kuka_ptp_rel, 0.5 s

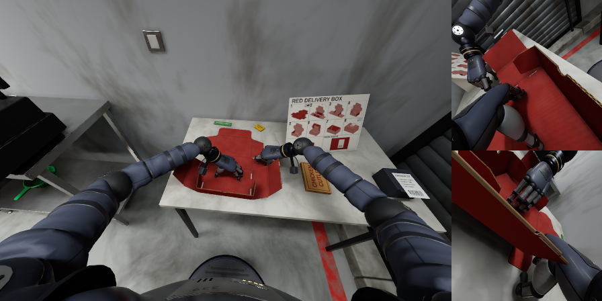R joints 45 35 -55 71 85 -53 -67, 605 -170 16, 21 0 -98, 20 98 5, 25, tips 17 19 107, 16 74 108, 6 43 74, -10 40 65, -21 39 59. L joints 51 24 -69 78 83 -60 -53, 511 20 16, 1 0 -100, 5 100 0, 96, tips 15 10 124, 21 -105 125, 5 -103 124, -12 -105 122, -28 -103 103. Torso joints 739. Base. Camera 128 7 648, 66 4 -75, 6 -100 0

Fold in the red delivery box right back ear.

R: PTP_REL {A1 -1.20, A2 -2.31, A3 0.51, A4 -3.29, A5 1.02, A6 1.70, A7 -3.15}
R: GRIP(24.5)
L: PTP_REL {A1 -0.71, A2 -0.78, A3 0.03, A4 -2.20, A5 0.28, A6 0.57, A7 -1.85}
L: SET_middle({middle_x -0.4, middle_y -2.2, middle_z 0.7})
